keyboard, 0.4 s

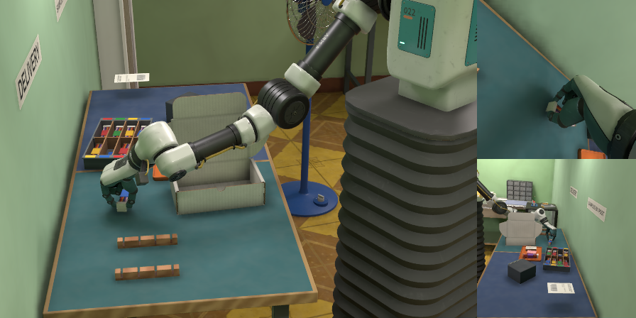R -294 857 1444, -1 97 25, -100 -4 9, 12, tips 15 26 124, 16 62 126, 6 44 74, -10 40 66, -21 39 59. Base. Camera 881, 0 46 89, 100 1 0

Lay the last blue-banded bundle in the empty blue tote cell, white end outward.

> x12 thumb 2 18 -6 index 3 -17 -8 middle 0 0 -2 ring 0 0 -3 little 0 1 -2
